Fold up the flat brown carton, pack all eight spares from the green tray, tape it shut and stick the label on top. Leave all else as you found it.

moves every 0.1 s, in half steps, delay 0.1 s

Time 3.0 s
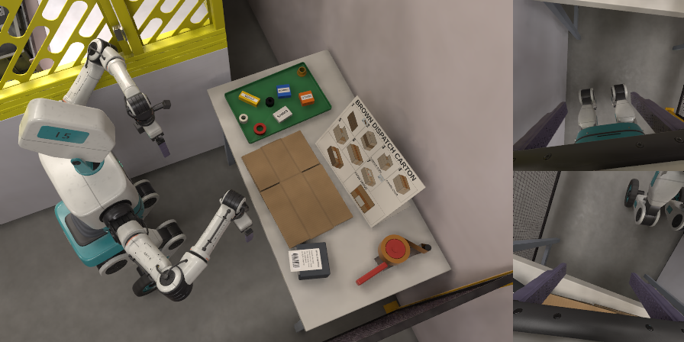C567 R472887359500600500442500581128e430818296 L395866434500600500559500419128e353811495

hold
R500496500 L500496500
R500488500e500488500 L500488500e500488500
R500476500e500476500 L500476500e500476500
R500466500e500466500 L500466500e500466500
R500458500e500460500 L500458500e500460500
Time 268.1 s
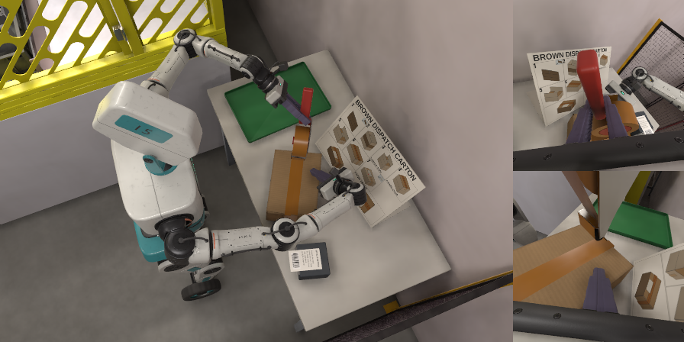C567 R542884411456568559579499561000e510822333 L533828429571556458487451414022e431813505

L487494401516502498500e570474462
L488496404518502498500
L488496404520502497500
L492500411521502498500
R499524493 L498504425524502498500
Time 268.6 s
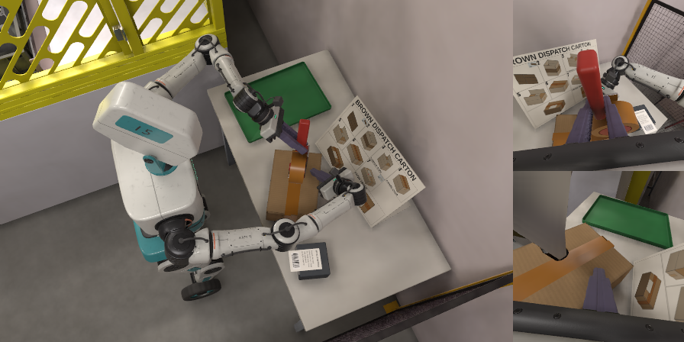C567 R542884411456568559579499561000e510822333 L530827403573561469486470406022e453805490

R507494482e503480477 L511512474525506503500
R515456467494502497500e511462457 L524520527528510508500
R524426459499504499500e514456457 L526522559530512512500
R528426446 L518522568528512511500
R498454453 L509524565527510510500
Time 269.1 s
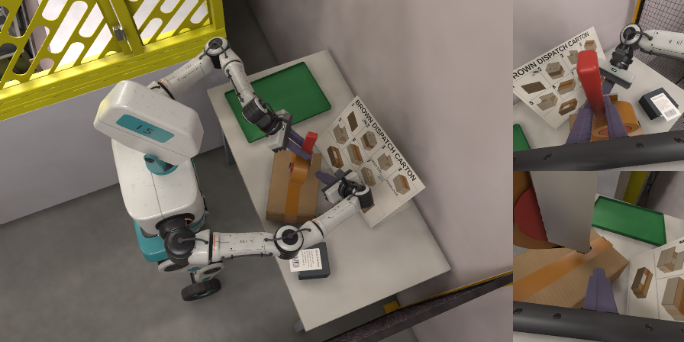C567 R547872401458570558581499559000e513814324 L534832409565574482478496403022e457798486

R460478472 L502520558526510511500
R431496485 L492516554526514514500
R412510498 L482518555524516515500
R402520505e486496434 L472518554523518517500
R400522508e488496449 L465516553521518518500
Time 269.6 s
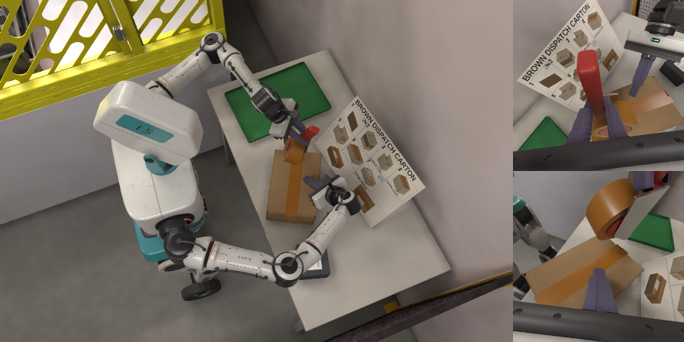C567 R529872398458570558581499559000e510811301 L532838424553585493463516408022e454796489

R401520507e487502456 L455514546521520518500
R401522507e490500468 L445514542520522520500
R401522507 L435512538519524521500
R401520507 L427510532514524522500
R401520507 L418506526513524521500e475486517
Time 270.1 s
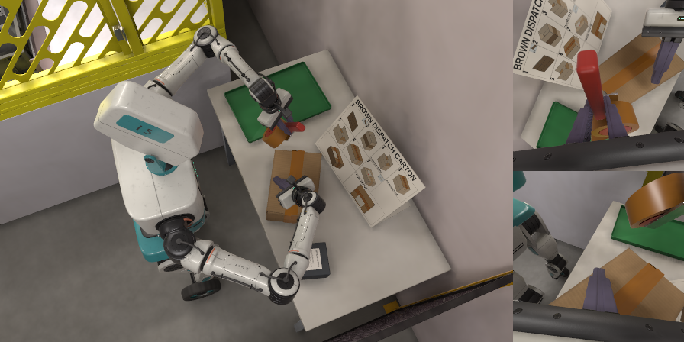C567 R501878400458570558581499559000e507810292 L516842436535594500441522423022e448794494

R401522507 L410506524513526521500
R425516505 L427504518510520518500
R465508502 L466500509
hold
hold
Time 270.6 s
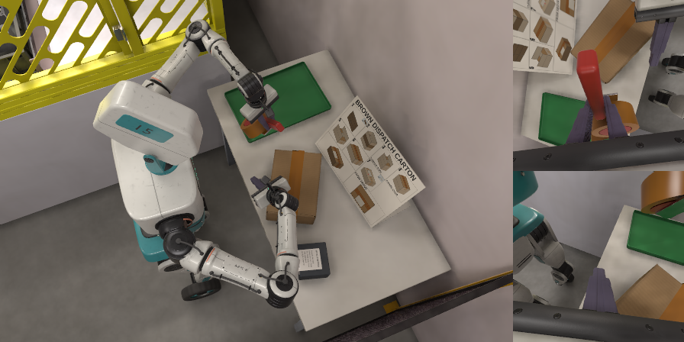C567 R486881401458570558581500559000e507810291 L502843439524597502428519433022e442793498

L499500499501500501500
hold
L499498499501500501500
L497500497
L497500497501500501500
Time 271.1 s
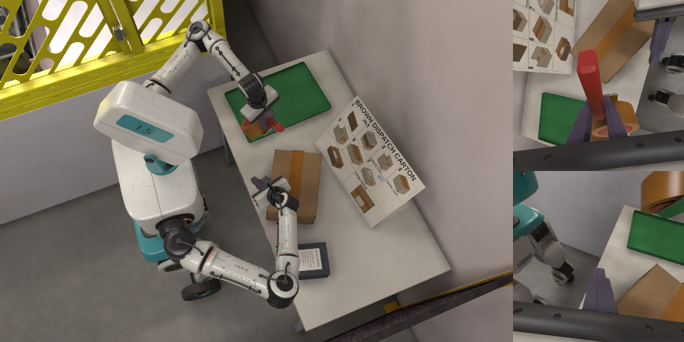C567 R486881401457569558580500559000e507811291 L501843439524597502428519433022e443793498

hold
L499498501501500501500
hold
hold
B500500496
B500500488
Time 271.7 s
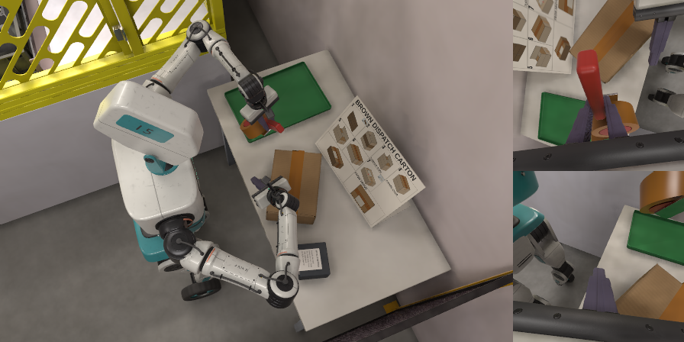C567 R486881401458569558581500559000e507811290 L501844439524597503428519434022e443793497

B500500478
L500496497 B500500469
B500500460
L500498497 B499500451
B499500444
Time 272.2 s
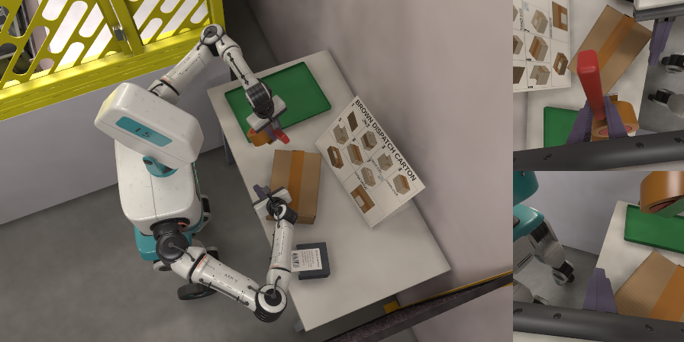C567 R489881390466569563588500548000e494811278 L509843425524597499420519444022e460793491

R500500497 B499500438
B500500432
B500500428
B499500424
L499496499 B499500422
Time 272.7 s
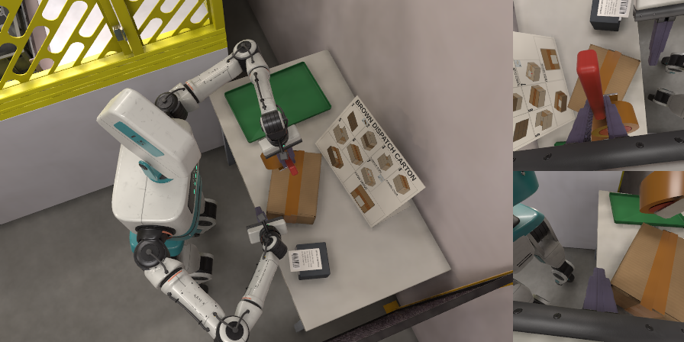C567 R490881367484569570597500523000e465811257 L519844395523597493408519467022e488793472

B499500422
B499500422
B500500423
B500500426
B499500431
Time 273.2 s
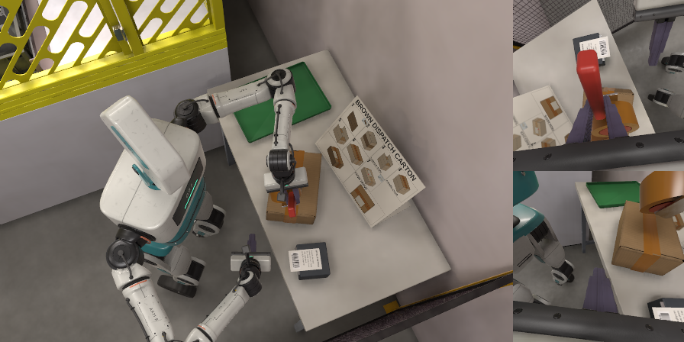C567 R483881342505569572600500493000e427811244 L519843360520597487402519496022e513793443

B499500436
R499498501 B500500442
L500498503 B500500449
B499500457
B499500466
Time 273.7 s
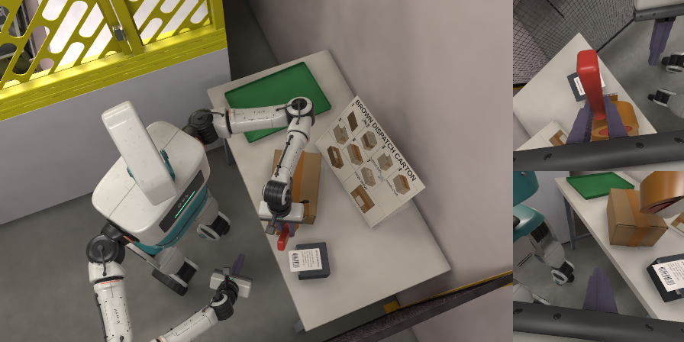C567 R474881326521569569596500472000e399811243 L514844337516597483403519517022e525793418

B500500475
R501500501 L501498501 B500500485
L503498503 B501500494
B509500499
B523500500
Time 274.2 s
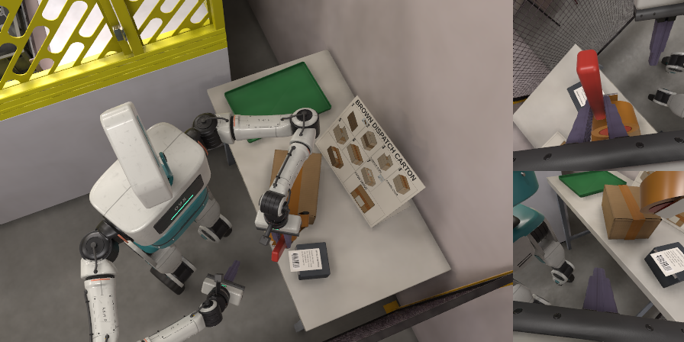C567 R472881322524570568594499467000e393811242 L512843331516597482404520522022e528793411

B538500500
L504502496 B549500500
B552500500
B549500500
B539500500
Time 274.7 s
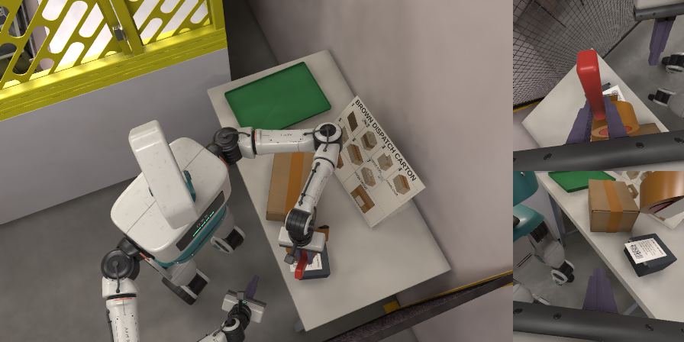C567 R493881306524569568594500467000e413811227 L533844315515597482404519522022e548793396

B525500500
hold
hold
hold
R500500500500500500500
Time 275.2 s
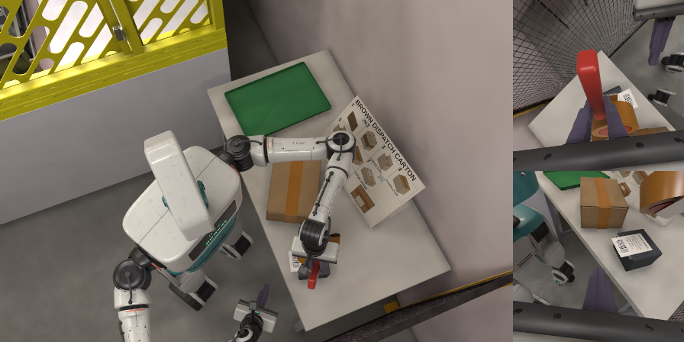C567 R497881303524569568594500467000e418811223 L537843311516597482404519522022e553793392

hold
hold
hold
L533522507513510496500
L567548515524518490500
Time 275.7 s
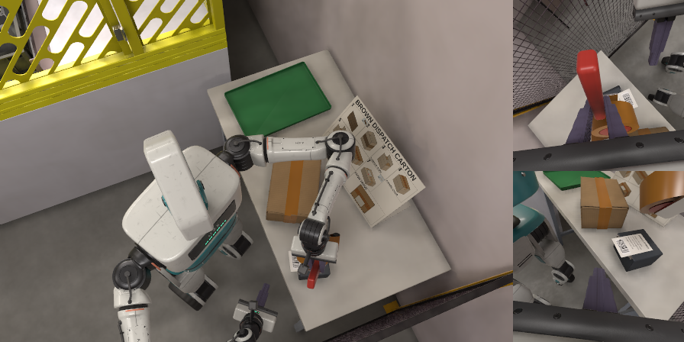C567 R497881303524569568594500467000e418811223 L540845312517597485405520526022e553794392

L578558517527520490500
L577556516525520488500
L577556516527520487500
L578556517527522487500
L579554516527522487500
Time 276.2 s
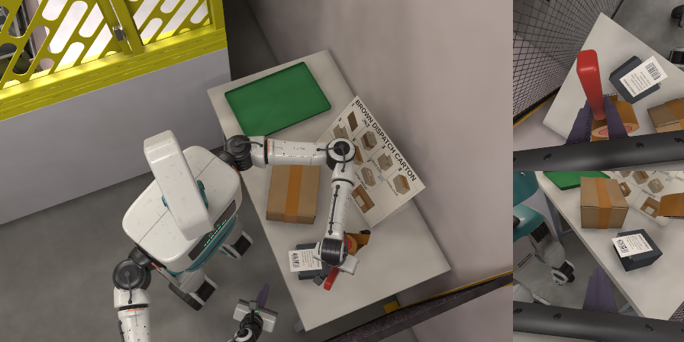C567 R497881303524569568594500467000e418811223 L562862316526597505415520549022e554799388

L579554516527520487500
L577554516528520488500e497514472
L578552515528520488500e495514470
L579552513527522487500e495518468
L579552513527522487500e494520466
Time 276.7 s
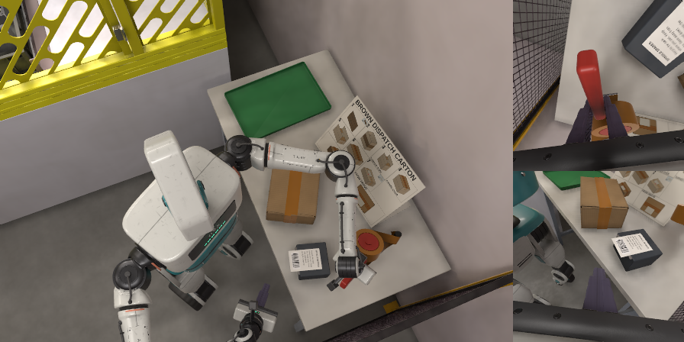C567 R497881303524569568594500467000e418810223 L583878321538590522429513569022e553804380

L579552513527520487500e490520465
L579552513527520487500
L579550513527522484500
L574554513525520486500
L547570507517512491500
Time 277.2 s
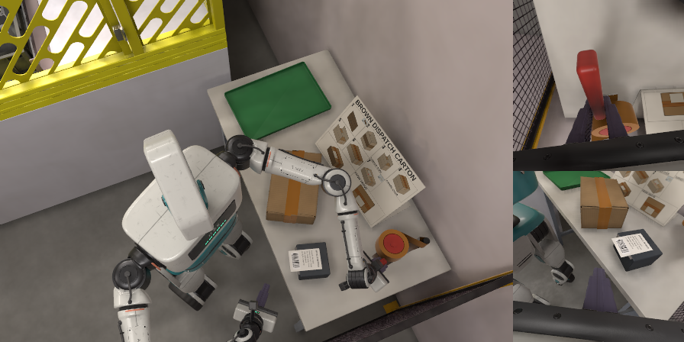C567 R497881303524569568594500467000e418810223 L605894325552578534445501584022e550813369

L516584501
L500562500501502496500
L500528500
L501512499
L499514499499500499515
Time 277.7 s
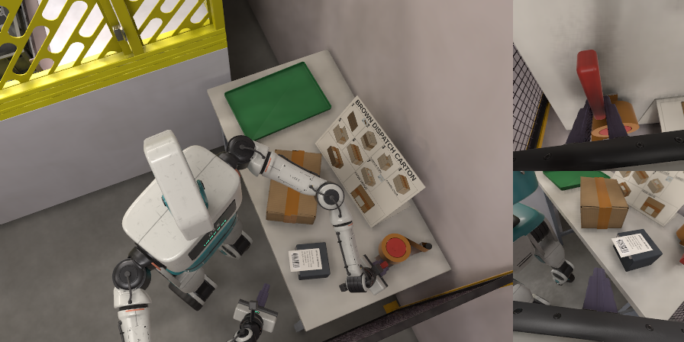C567 R497881303524569568594500467000e418810223 L607908325554577534447500585022e546823365

L499508499500500500503
L500502500501500499528
hold
L499500501
hold
